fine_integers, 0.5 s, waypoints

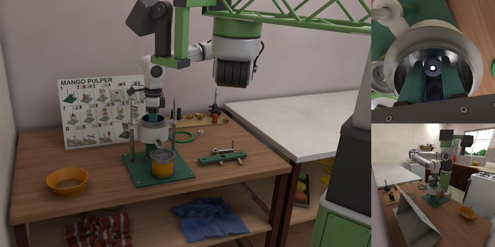R 665 -11 155, 0 0 -100, 62 -78 0, 26. Base. Camera -175 910 703, 55 -74 -40, -79 -61 4
66484,-1081,15501,-29639,-10394,12,2639,0,0,0

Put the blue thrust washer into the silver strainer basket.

66461,-1097,13628,-29643,-10397,3,3739,3,-3,-4
